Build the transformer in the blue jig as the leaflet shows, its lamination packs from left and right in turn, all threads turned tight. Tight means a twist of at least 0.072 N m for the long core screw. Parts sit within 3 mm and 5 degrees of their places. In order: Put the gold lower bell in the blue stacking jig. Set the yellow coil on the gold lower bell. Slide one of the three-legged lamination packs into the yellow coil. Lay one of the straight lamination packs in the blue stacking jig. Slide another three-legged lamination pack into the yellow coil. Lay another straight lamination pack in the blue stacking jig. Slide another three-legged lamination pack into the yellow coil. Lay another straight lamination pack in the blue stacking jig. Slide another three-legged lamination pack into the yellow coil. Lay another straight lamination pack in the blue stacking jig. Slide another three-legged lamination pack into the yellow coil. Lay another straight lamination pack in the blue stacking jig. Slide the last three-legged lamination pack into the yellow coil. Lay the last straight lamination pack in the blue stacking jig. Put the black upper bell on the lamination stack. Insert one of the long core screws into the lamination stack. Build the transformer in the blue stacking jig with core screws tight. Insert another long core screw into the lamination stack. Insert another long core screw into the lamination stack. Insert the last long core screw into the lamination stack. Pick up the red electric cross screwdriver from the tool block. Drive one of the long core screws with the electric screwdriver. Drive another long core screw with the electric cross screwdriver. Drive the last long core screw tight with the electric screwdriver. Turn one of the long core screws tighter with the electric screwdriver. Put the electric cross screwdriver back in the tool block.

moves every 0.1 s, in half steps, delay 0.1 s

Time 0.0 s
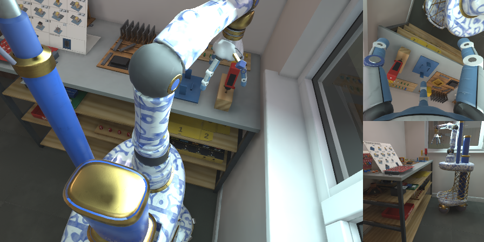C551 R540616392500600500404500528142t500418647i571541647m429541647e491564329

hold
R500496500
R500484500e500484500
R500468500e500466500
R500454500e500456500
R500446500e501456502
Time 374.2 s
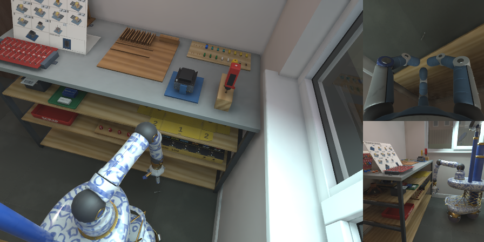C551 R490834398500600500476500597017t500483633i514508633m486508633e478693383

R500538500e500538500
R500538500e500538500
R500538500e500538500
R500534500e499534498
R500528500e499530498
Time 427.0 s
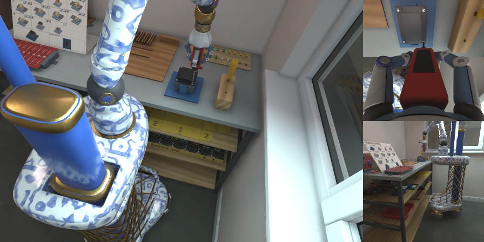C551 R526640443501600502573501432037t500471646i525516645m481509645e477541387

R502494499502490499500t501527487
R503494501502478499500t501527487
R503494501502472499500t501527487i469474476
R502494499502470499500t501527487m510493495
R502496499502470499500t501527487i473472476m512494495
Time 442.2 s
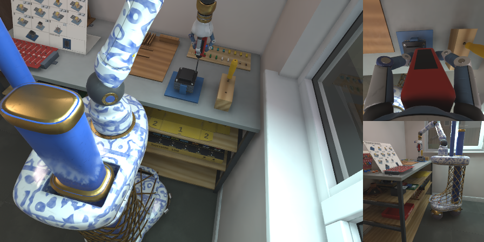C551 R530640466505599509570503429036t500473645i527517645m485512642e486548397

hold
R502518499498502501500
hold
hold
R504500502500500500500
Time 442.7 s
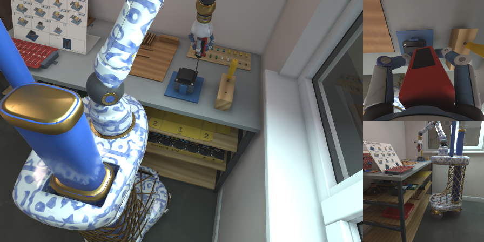C551 R530640466505599509571503430037t500473645i532512645m490514641e486548397

hold
hold
hold
hold
R503498501500492500500
R504496499499480498500
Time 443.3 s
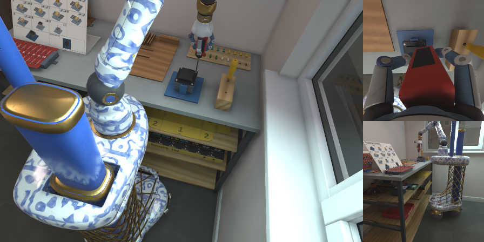C551 R530640466504599509572503431037t500473645i532513646m489514641e487548397

R503496498501474497500
R502496496502472499500i465481482m517485487
R502496496500472500500i468480482m520487486
R503496501500470500500i470478483
R503498501500470500500
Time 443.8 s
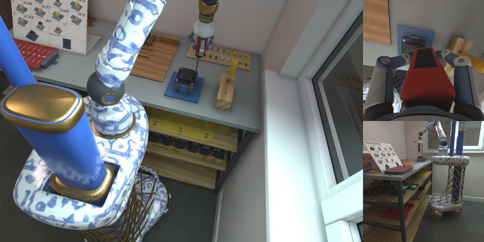C551 R531640466502599510587503451036t500473645i528516646m486512642e489549396

R502498499500472500500i470478483m522488486
R502498499500484500500
R500498500500494500500i470477482m522489486
hold
hold
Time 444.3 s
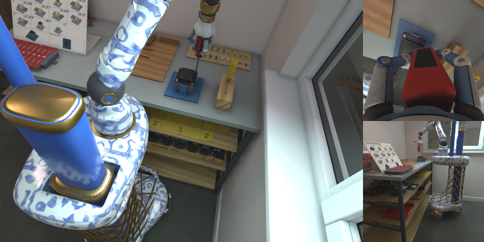C551 R531640466500600510594503466036t500473645i529515646m487513642e490549395

hold
Ri470476482m521489486
R500496500
hold
hold
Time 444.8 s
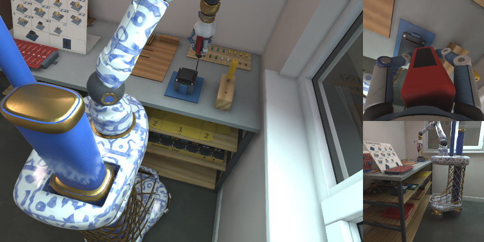C551 R531639466500600510594503466036t500473645i530514646m488513642e490549396

hold
R499482498
R498466497t499524489i469476481m521490486
R494466487502506499500
R491476472500514500500
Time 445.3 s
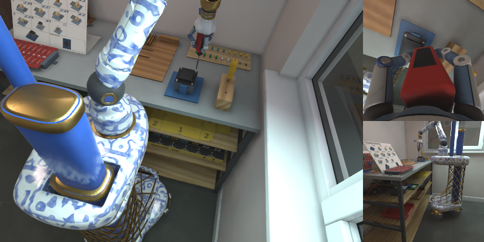C551 R531635465501599510593503464037t500473645i532513646m489514642e487548394

R485488445500528500500
R478494423500540500500
R473496412502544499500
R476498416500544500500
R483504437500534500500
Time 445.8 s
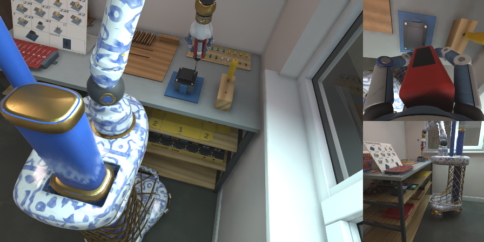C551 R526633449504599511579503439037t500473645i532512646m490514642e475541387

R488510460498520501500
R493508483498508501500
R499502496
hold
hold
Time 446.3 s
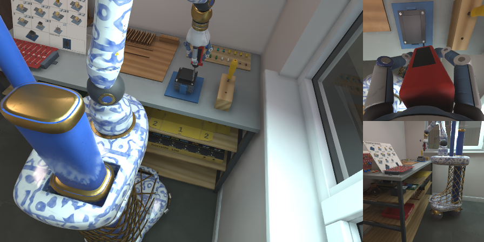C551 R524635441505599509571503429037t500473645i532512646m490514642e468539384

hold
R501502502
R502506503
R503508505
R502508503
R501508502503500501500
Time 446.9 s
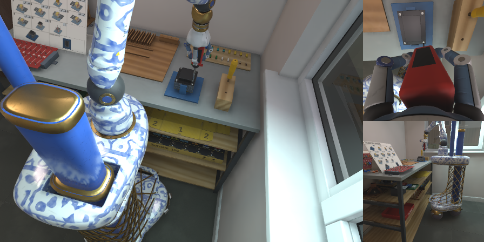C551 R525637442505599509571503429037t500473645i532512646m490514642e470539385

R500510500
R502510499t499524489i467476480m519490487
R502510499
R500508500
R500508500
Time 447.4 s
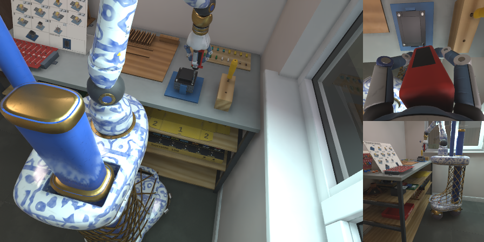C551 R525640442505599510571504429037t500473645i532512646m490514642e471540385

R500498500
hold
hold
hold
hold
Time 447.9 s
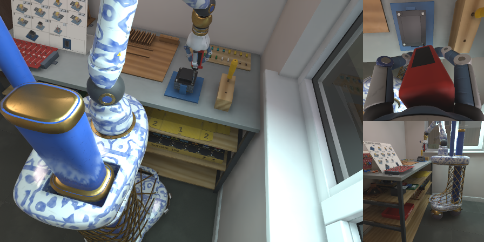C551 R525640442504599510571504430037t500473645i533511646m491514641e471540385

Rt499524489i466478480m517489488
hold
R500502500
R500508500
R500512500
R500512500499502498500
R501514502
R501514502500502500500
Ri460486481m513483489
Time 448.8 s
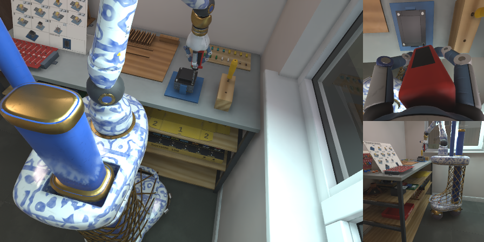C551 R524640442505599510571504430037t500473645i534510646m492515641e472540385

R504516502
hold
hold
hold
R502500503500500500500
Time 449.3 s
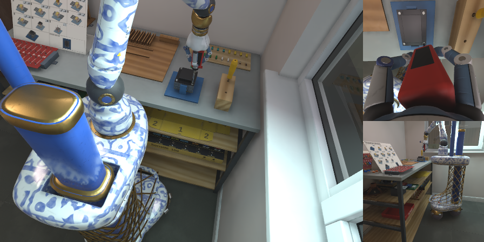C551 R524640442504599510572504431037t500473645i534511646m492515641e472540385

hold
hold
hold
hold
R502498499502492499500
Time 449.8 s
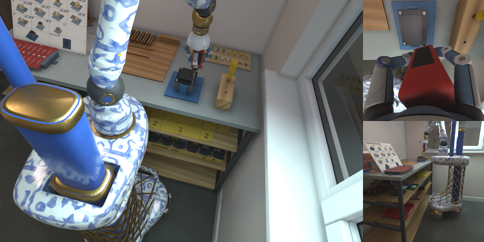C551 R525640442503600509573504432037t500473645i534512646m491515641e472540385

R503494498502480499500
R503494498502474499500
R502496499499472498500i464483481m516485487
R502496499499472498500i466481482m518486486
R502496499500472500500i468479482m521488485
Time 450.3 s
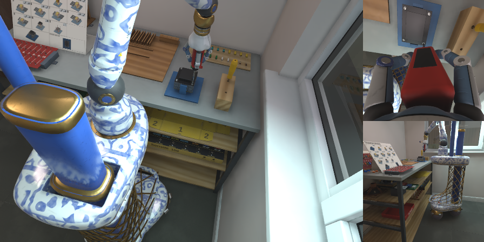C551 R525640442502599510586503449036t500473645i529515646m487512643e473540385

R502496499501472502500
R502498499501472502500i469478482
R500498500500482500500
Ri469478482m521489486
hold
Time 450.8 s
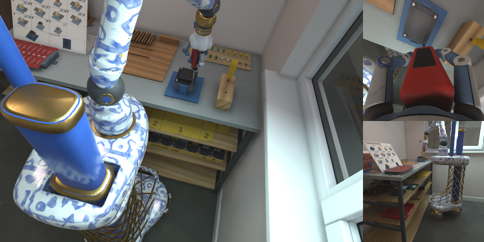C551 R526640442500599510595503468036t500473645i530514646m488513642e474540385

hold
R500482500i469477482m521489486
R497468499
R490468499500506500500
R481478503500514500500t499525488i468477481m520490486
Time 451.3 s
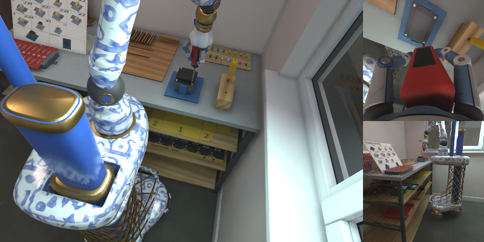C551 R525635442500599510594503466036t500472645i532513646m489513642e471540384

R458488509501528502500
R437494510501542502500
R427496512500548500500
R429498513500546500500t499524489i468476481m520490486
R449506510500534500500
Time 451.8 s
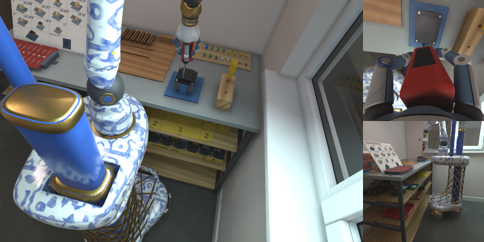C551 R510634445504599510577503436037t500473645i532512646m490514642e460537383

R470510505500520500500
R487508502501510502500
hold
Rt499524489m519491487
hold
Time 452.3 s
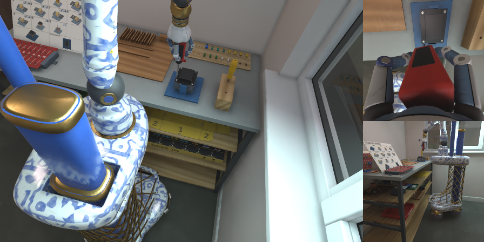C551 R506636445504599510570504429037t500473645i533511646m491514642e458537383

R501498502
R501500504
R502504506
R502506506499500498500
R502508503
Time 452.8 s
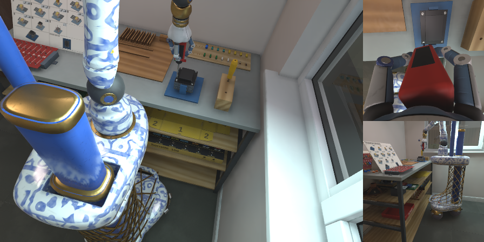C551 R506637447505599509570504429037t500473645i533511646m491514641e459537383

R500510500t499524489i467476481
R499510498
R499510498
R500498500
hold
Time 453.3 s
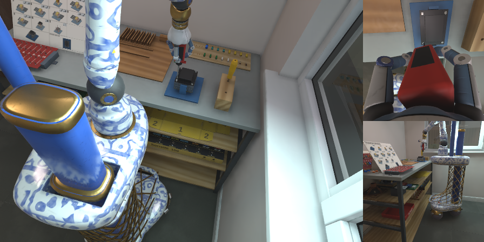C551 R506639446505599509570503429037t500473645i534510646m492514641e460537384

hold
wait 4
R500502500
R500506500
R500510500
R500514500t499524489m516491488
